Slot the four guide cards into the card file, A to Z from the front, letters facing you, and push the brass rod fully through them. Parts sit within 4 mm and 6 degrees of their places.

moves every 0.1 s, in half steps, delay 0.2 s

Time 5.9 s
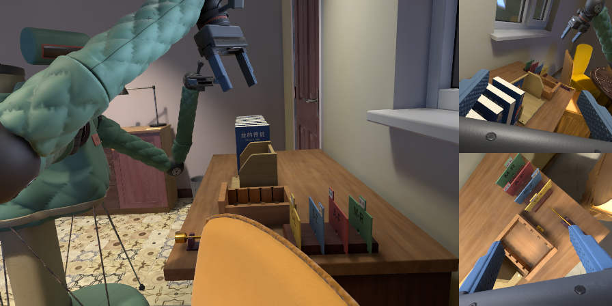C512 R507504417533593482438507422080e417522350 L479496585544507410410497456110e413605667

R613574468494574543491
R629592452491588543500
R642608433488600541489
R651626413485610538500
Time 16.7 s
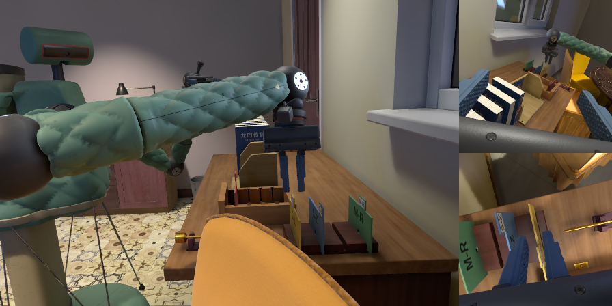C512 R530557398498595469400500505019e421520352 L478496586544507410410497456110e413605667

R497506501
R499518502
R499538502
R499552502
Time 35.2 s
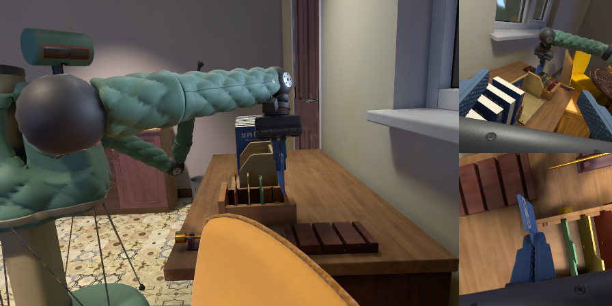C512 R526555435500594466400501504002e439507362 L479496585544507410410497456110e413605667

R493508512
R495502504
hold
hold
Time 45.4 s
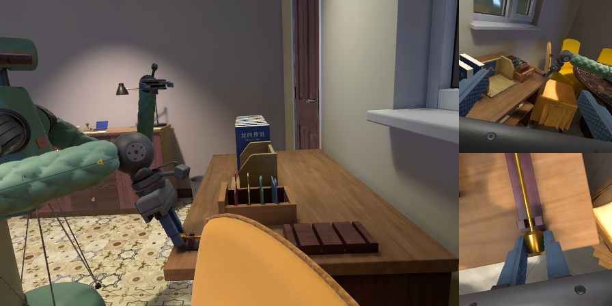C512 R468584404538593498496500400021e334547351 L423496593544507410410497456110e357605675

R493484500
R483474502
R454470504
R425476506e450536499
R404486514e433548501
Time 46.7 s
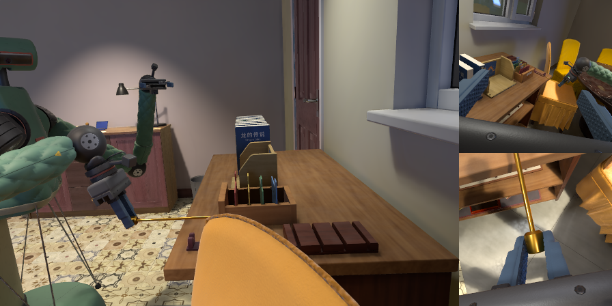C512 R435582428537593498496500400021e319556351 L423496594544507410410497456110e357605675

R509504581e582444498
R510502552e560454500
R507500527e537466500
R503498511e521482503
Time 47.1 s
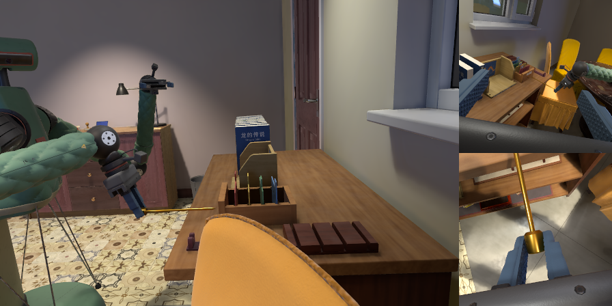C512 R437583445537593498496500400021e334546351 L423496593544507410410497456110e358605675

Re512494502
hold
hold
R503496502
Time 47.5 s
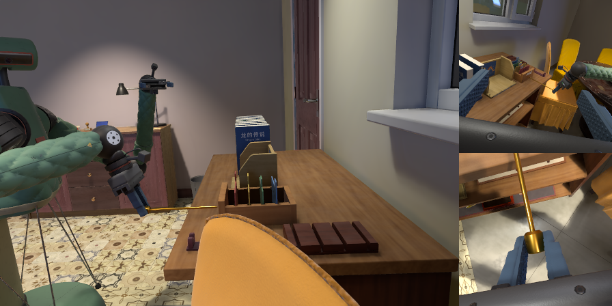C512 R437584446537593499496500400021e336544351 L423496593544507410410497456110e357605675

R508496502
R512496500499500497500
R512496500
R513496501
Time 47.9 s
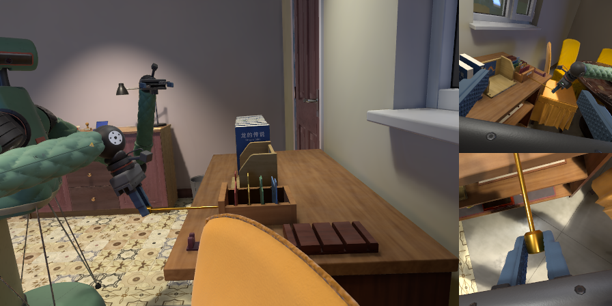C512 R439584447538593499496500400021e337543352 L423496593544507410410497456110e357605675

R513496501
hold
hold
hold
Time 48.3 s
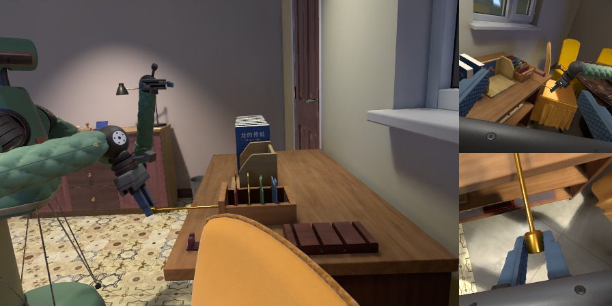C512 R441584446538592498496500400021e339542352 L423496593544507410410497456110e357605675

R513496501
R528496500
R549496498
R564496497
R573494498
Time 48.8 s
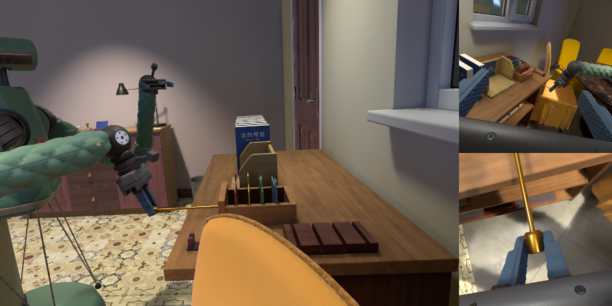C512 R446584446538592498496500400021e343539352 L423496593544507410410497456110e357605675

R573496498
R573496498
R574496496
R574494496
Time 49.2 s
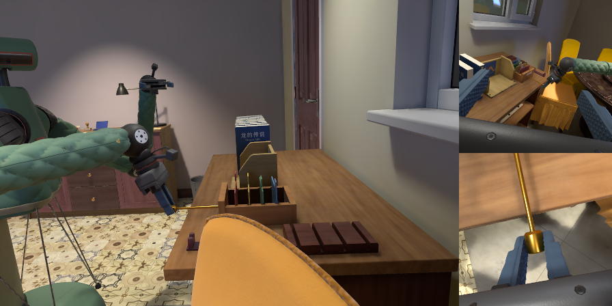C512 R461584446538593498496500400021e354532355 L423496593544507410410497456110e357605675

R575496497
R573496498
R570494498
R557494498
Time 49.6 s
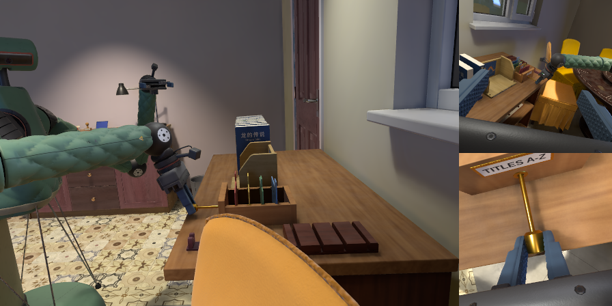C512 R474584445538593499496500400021e364525358 L423496593544507410410497456110e357605675

R544496500
R531496499
R523494499
R513496501
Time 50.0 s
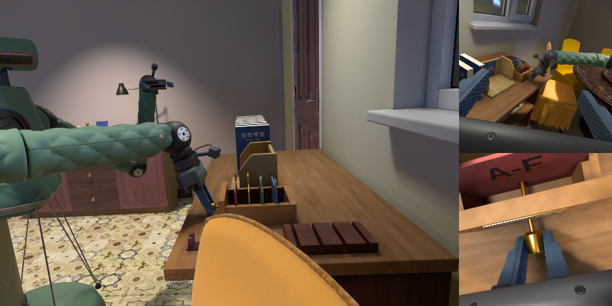C512 R484583445538593498496500400021e370522361 L423496593544507410410497456110e358605675

hold
hold
R504496500500500500521
hold
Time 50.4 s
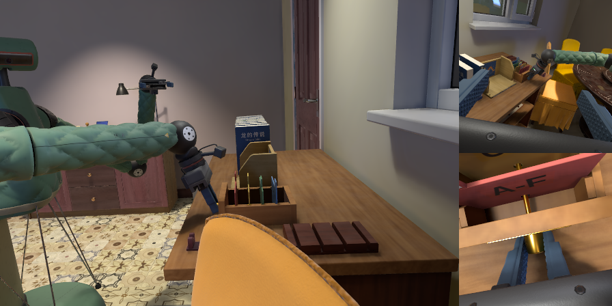C512 R486583445537593499496500400021e371522362 L423495593544507410410497456110e357605675

R504496500499500497500
hold
hold
hold
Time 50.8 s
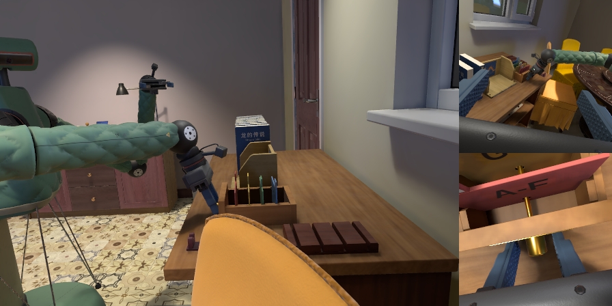C512 R487583445538593498496500400041e372521362 L423496594544507410410497456110e357605675

R496494500
R491486500
R479472500
R467454502
R459436504
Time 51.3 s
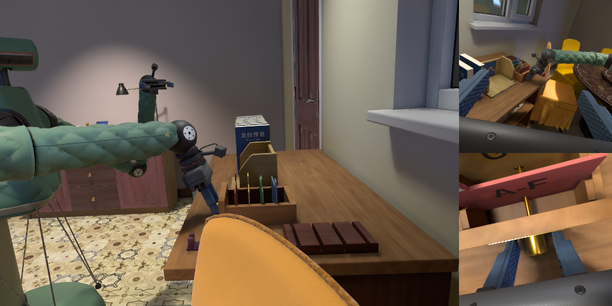C512 R486582444538593498496500400042e370522361 L423496593544507410410497456110e358605675

R457422503
R460420505
R464428502
R471442502
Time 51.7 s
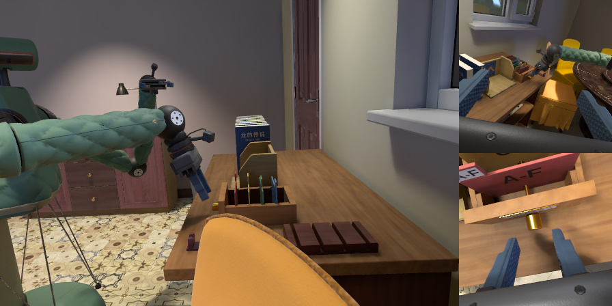C512 R477567445538592498496500400042e365524359 L423495593544507410410497456110e357605675

R481460501
R488476500
hold
hold
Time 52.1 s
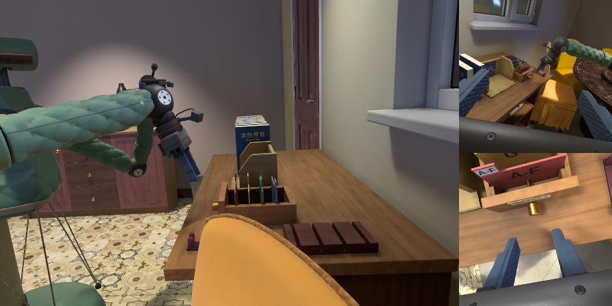C512 R473559445538592498496500400042e363524358 L423496593544507410410497456110e357605675

hold
hold
hold
hold
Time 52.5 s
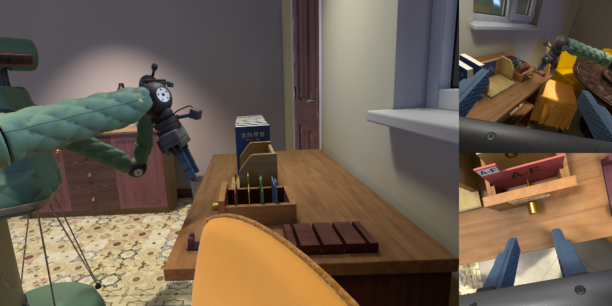C512 R473558445538592498496500400042e363524358 L423496593544507410410497456110e357605675

hold
hold
hold
hold
